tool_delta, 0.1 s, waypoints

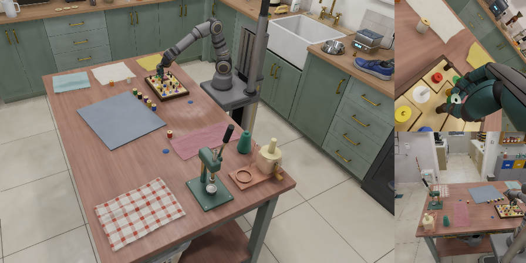R -196 1000 1700, -1 100 0, -52 -1 86, 13, tips 13 26 105, 20 51 105, 5 52 105. Base. Camera 1084, 2 65 76, 100 -4 0

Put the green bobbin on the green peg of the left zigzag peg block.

R418454509500499521487t500506499i500498500m500497499 B500501500
